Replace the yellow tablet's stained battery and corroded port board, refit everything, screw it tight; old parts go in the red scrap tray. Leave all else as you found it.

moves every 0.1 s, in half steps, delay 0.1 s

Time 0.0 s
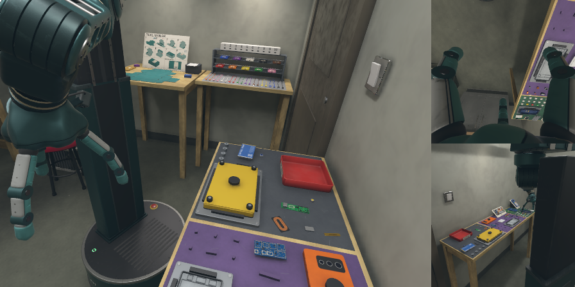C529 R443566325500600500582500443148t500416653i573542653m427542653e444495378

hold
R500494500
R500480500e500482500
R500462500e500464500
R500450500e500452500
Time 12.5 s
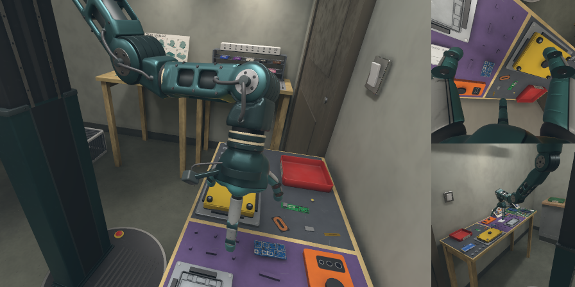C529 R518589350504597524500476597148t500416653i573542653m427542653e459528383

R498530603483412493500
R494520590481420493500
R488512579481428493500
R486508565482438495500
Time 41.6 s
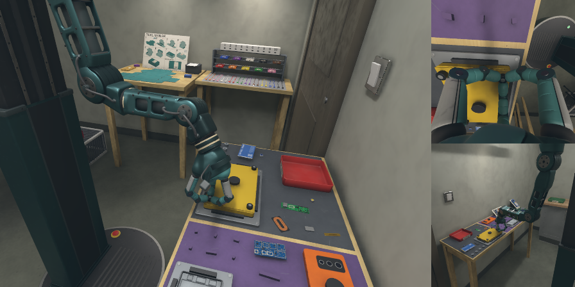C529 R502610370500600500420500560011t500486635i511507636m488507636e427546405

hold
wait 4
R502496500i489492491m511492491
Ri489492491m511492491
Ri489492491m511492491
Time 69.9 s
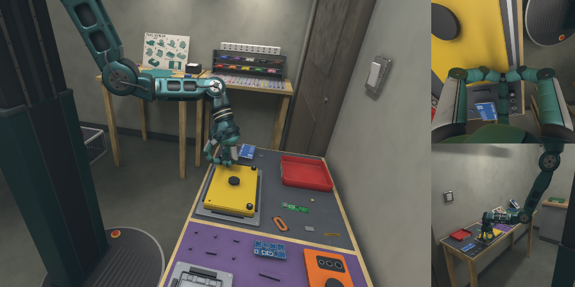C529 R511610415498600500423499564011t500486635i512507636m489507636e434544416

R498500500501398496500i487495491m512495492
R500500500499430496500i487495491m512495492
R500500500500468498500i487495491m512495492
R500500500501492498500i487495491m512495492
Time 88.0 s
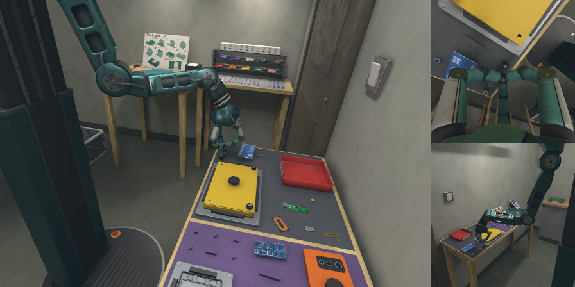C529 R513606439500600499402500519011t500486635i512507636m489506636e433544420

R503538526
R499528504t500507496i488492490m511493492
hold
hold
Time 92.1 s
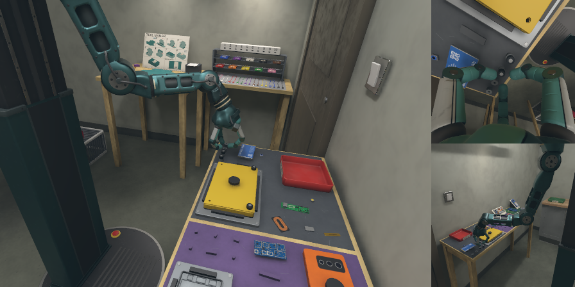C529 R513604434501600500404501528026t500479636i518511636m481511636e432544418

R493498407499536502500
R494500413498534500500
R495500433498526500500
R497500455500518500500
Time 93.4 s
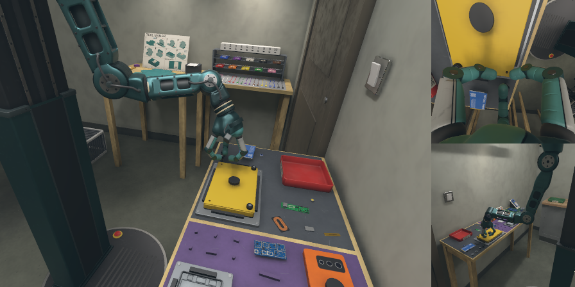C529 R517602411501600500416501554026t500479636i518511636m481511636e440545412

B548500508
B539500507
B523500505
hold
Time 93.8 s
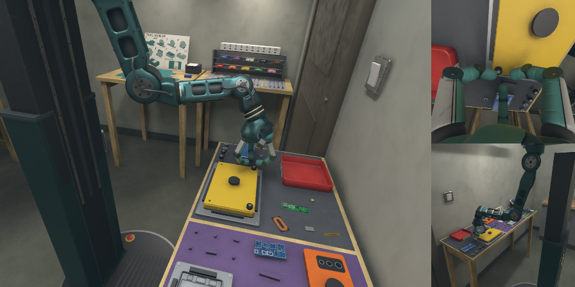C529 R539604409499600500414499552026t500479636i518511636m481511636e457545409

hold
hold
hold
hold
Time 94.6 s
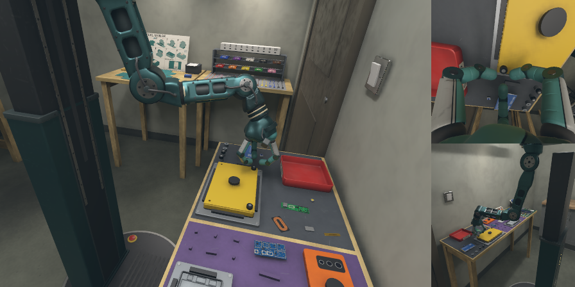C529 R537603410500600500414500552026t500479636i518511636m481511636e456545409

hold
R502502500500506500500
R504502499500512500500
R502500500500522500500
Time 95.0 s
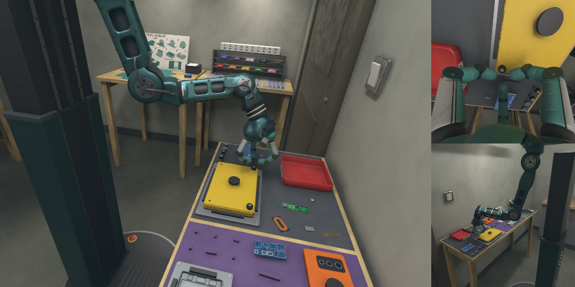C529 R537603410500600500417500555026t500479636i518511636m481511636e457545410

R500498500500530500500
R498500498500534500500
R500500498500536500500
R502500500500536500500
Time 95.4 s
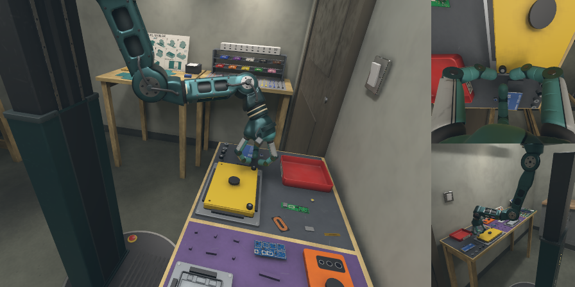C529 R537603409500600500429500571026t500479636i518511636m481511636e460544411

R502502500500536500500
R502514498500530500500
R500526498500524500500
R498532500500514502500
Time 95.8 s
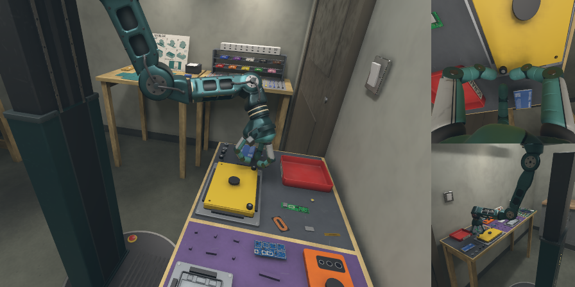C529 R537605409501600500448500585026t500479636i518511636m481511636e463543412

R500528502500514500500
R500518502500546500500
R500506500500584500500
R502500500500606500500
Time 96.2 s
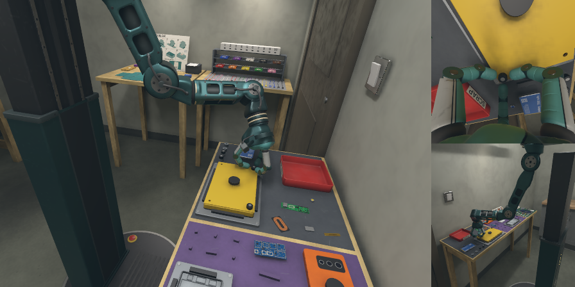C529 R537610409501600501480500598026t500479636i518511636m481511636e470540413

R502500500500612500500
R502500500500612502500
R502498500500612502500
R500498498500612502500
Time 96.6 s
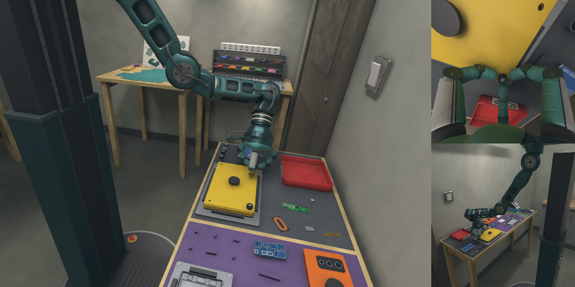C529 R537610409501600500557499582026t500479636i518511636m481511636e485531414

R500498498500612500500
R500498498500612500500
R500498498500604500500
R500500498500566502500
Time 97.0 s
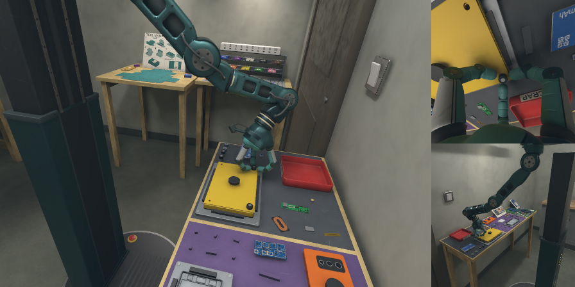C529 R537610409501600500598499517026t500479636i518511636m481511636e494524409

R500500498500526502500
hold
hold
Rt500503500i498499500m502499500
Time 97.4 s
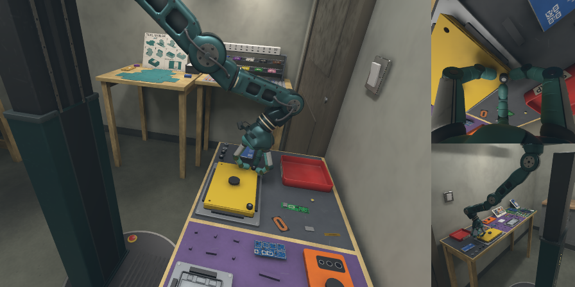C529 R537610409500600500600500506026t500479636i518511636m481511636e496523408

Rt500505500i496498500m504498500
Rm504498500
Rt500504500i496498500m504498500
Rt500503500i496498500m504498500
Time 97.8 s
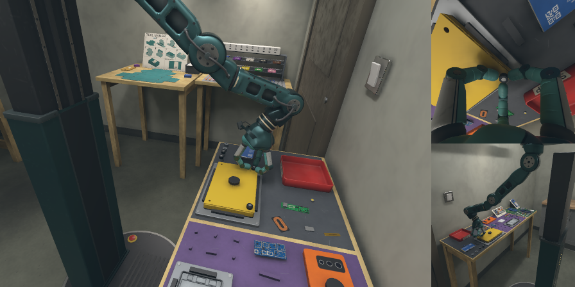C529 R537610409500600500600500506017t500484636i515508636m485508636e496523408

Rt500503500i496498500m504498500
Rt500504500i501500500m504497500
R500500500t500501499i496498498m504498498
Rt500506495i489493491m511494491
Rt500509492i485491488m514492487
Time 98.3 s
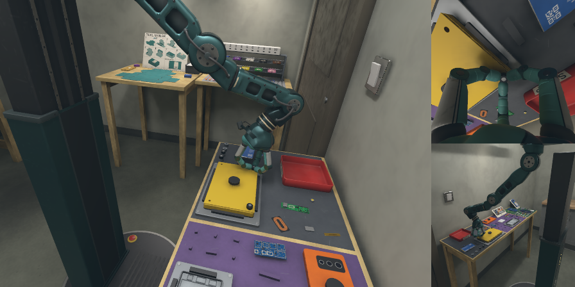C529 R537610409500600500600500506011t500487635i512507636m488507636e496523408

R500500502500494500500i486492489
R500500500500454498500t500508494m513492489
R500500502500412498500
R500500502500390500500t500509494i485491488m515491488
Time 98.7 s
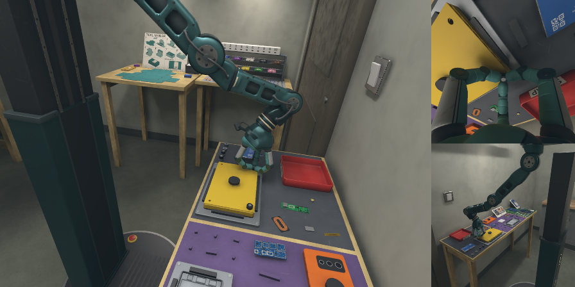C529 R537610409501600500593499536011t500487635i512507636m488507636e493525411

R500500502500386500500t500511492i483490486m517490485
R500500502498384500500t500512491i481489484m519489483
R498500502498384500500
R498500502500384500500
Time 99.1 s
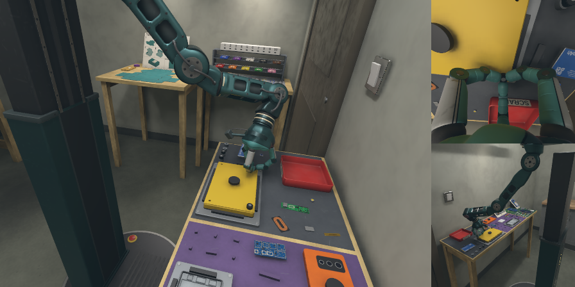C529 R537610409500600500527500596010t500487635i512507636m488507636e481534415

R498500500500384498500
R498500500500384498500
R498500500500384498500
R498500500500384500500
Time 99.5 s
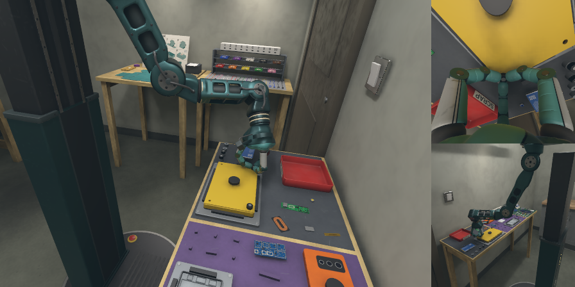C529 R537610409500600500456500590010t500487635i512507636m488507636e466542412

R498500500502386500500
R498500500502390498500
R498500500502398498500
R498500500502428498500
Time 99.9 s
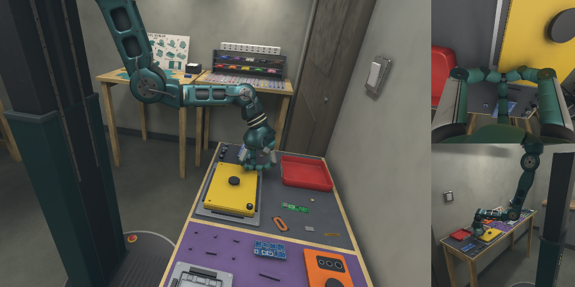C529 R537610409499600500405499532010t500487635i512507636m488507636e456545409

R498500498502468498500
hold
hold
R498500500502506500500t500508494i487493490m513493489
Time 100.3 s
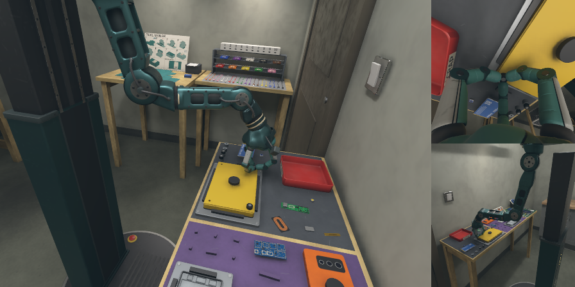C529 R537610409500600500402500519010t500487635i512507636m488507636e454546408

R498500500500514500500t500502499i496498498m504498498
R498500500500532500500t500499500i501500500m499500500
R498500500500552500500t500498500i501501500m499501500
R498502500502578502500t500498500i502501500m498501500
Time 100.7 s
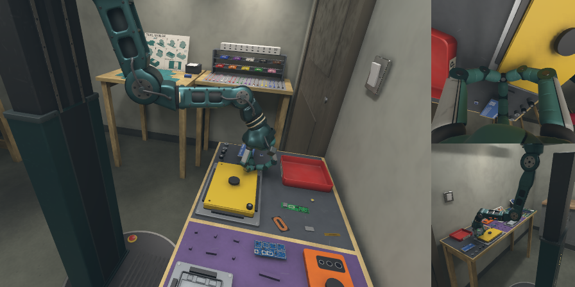C529 R537610409500600500408500539013t500485636i513508636m487508637e455545409

R500502500500598502500t500498500i502501500m498501500
R500500500500610500500t500495500i504502500m495503500
R502498502500612498500t500494500i504502500m495503500
R502498502500612498500t500496500m497502500
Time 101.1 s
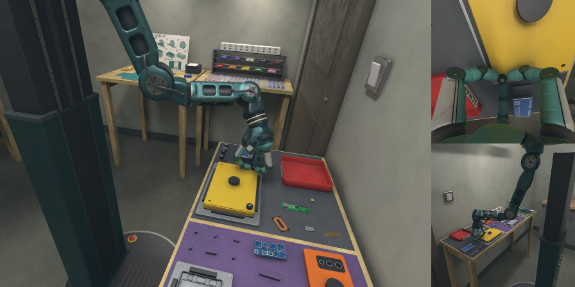C529 R537610409501600501468500595024t500479636i517510636m482510637e465542412

R502500502500612500500t500499500
R502500502500612502500
R502498500500612502500
R502498500500610502500
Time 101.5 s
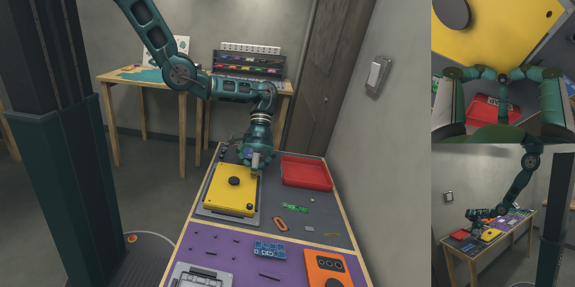C529 R537610409501600500537499593025t500479636i518510636m482511637e481534415

R502500498500610500500t500500501
R502500498500610500500
R500498498500610500500
R500498498500612500500
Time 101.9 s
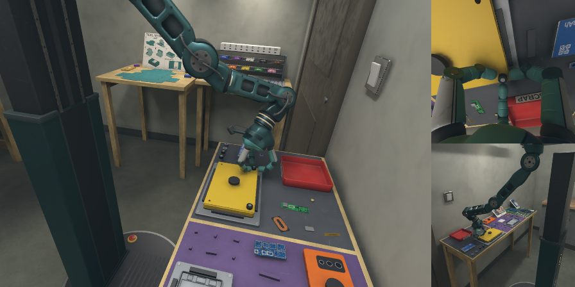C529 R537610409501600500592499538025t500479637i518510636m482511637e493525411

R500500498500612502500
R502500500500612502500
R500500500502610500500
R498500498502610500500
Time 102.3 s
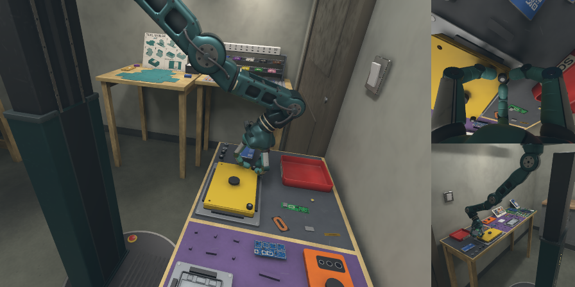C529 R538610409500600499592500460025t500479637i518510636m482511637e494525405

R498500498500610500500
R500500500500612500500
R500500500500612500500
R498500500500610500500
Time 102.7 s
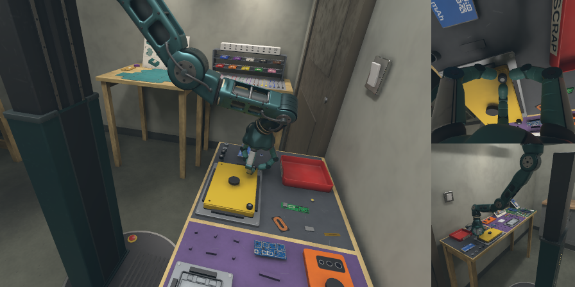C529 R537610409499600499535500406025t500479637i518510636m482511637e481534401

R498500500500610498500
R498500498500612498500
R498500498500612500500
R498500500500610500500
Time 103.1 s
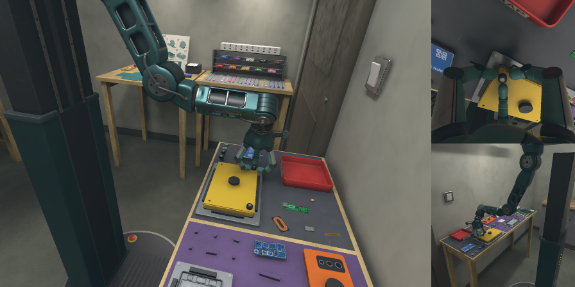C529 R537610409499600500457499410025t500479637i518510636m482511637e466542402

R498502502500610498500
R500502502500606498500
R500500502500600498500
R502498502500568498500
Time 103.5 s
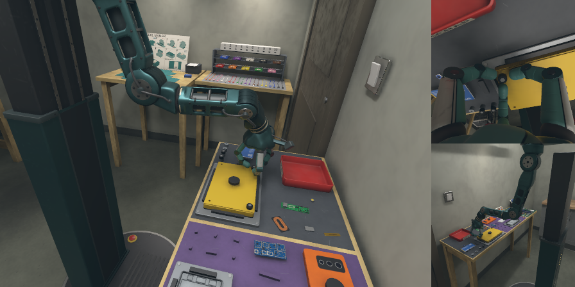C529 R537610409499600500407499464025t500479637i518510636m482511637e456545406

R502498502502530498500
hold
hold
hold
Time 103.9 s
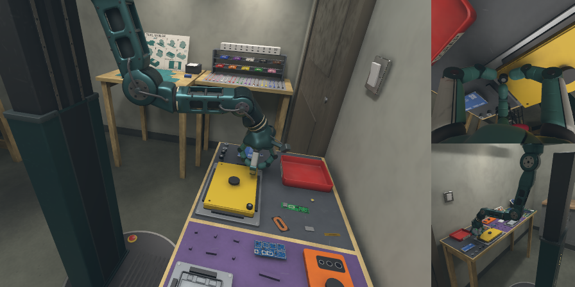C529 R538610409500600501403501476025t500479637i518510636m482511637e454545406

hold
R498502500
R496502501
hold
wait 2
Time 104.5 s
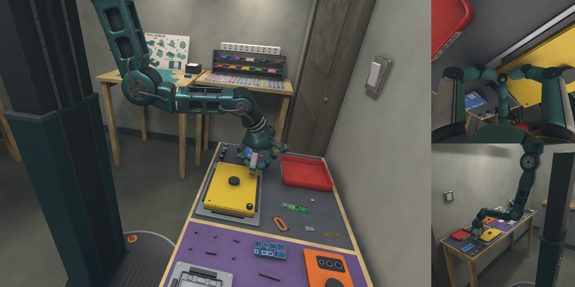C529 R537610409500600501403500476025t500479637i518510636m482511637e454546406

Rt500505500i496498500m504498500
Rm505497500
Rt500505500i496498500
Rt500504500i496497500m505497500
Rt500504500i496498500m505497500
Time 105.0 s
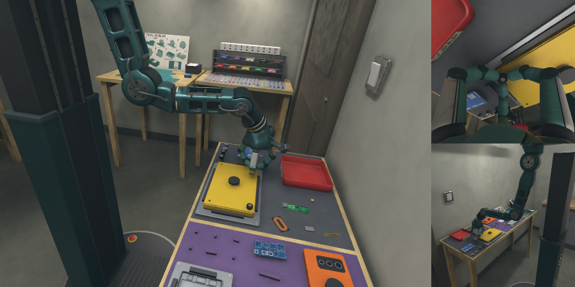C529 R537610409500600501403500476015t500484637i514508636m486508637e454546406

Rt500499500i496497500m502499500
Rt500502497i496498497m504498496
Rt500506495i492495493m509495493
Rt500509494i490494491m511493491
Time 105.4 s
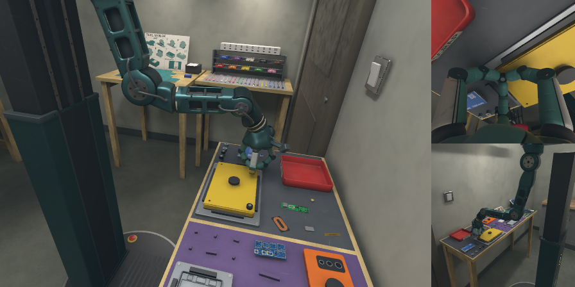C529 R537610409500600501403500476011t500485636i512507636m488507636e454546406

Rt500507496i492495494m509495494
R500498500498486500500
R500500500498448500500
R500500500500414502500m508495494
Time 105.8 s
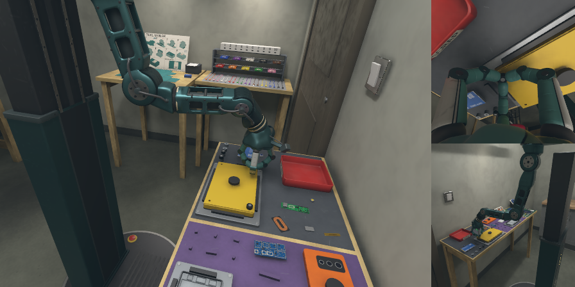C529 R537610409500600499408500462011t500486636i512507636m488507636e455545406

R500500500502394502500i492495493m509495493
R500500500502386500500t500507495i490494492m510494492
R500500500500384498500t500508494i489493491m511493491
R500498500500384500500t500509494
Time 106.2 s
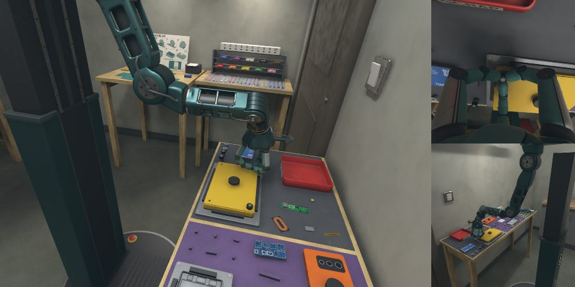C529 R537610409500600500462500408011t500486636i512507636m489507636e466542402

R500498500500384500500
R500498500500382502500i488493491m511493491
R500498500500382502500
R500498500500384502500
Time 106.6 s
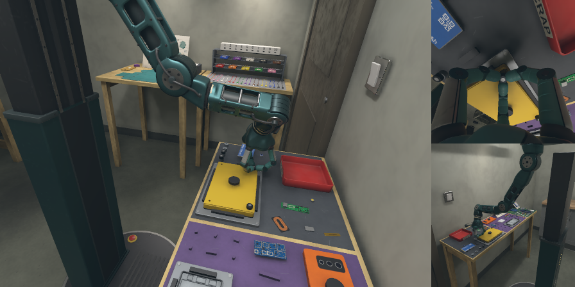C529 R537610409500600499544499410011t500486636i512507636m489507636e482534401

R500498500500384500500
R498498500500384500500
R498498500500384500500
R498498500500384502500
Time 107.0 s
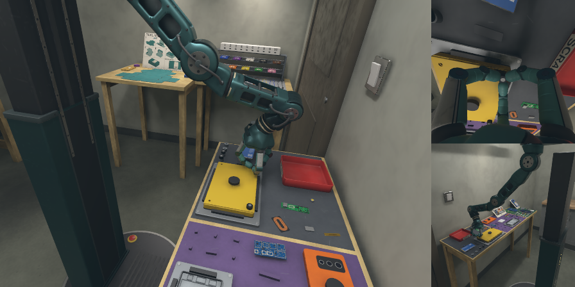C529 R537610409501600499598499482011t500486636i512507636m489507636e493525405

R498498500500384502500
R498498500500384500500
R498498500500384500500
R498498500500384500500
